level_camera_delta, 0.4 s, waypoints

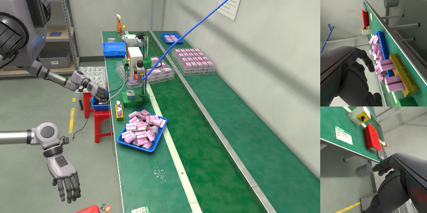R -299 740 406, -11 90 -43, 87 -12 -47, 96, tips 15 -12 123, 26 105 124, 5 106 125, -16 106 122, -40 102 103. L -290 798 1087, 84 51 21, -31 11 95, 28, tips 15 -16 108, 24 -76 110, 5 -43 74, -11 -40 65, -27 -38 60. Base. Camera 912, 5 61 79, 100 -8 0

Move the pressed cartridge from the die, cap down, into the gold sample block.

R500501500500500500500t500500500 L485476506496500512501t500500500i500501500m500500500r500500500l500500500 B500500500
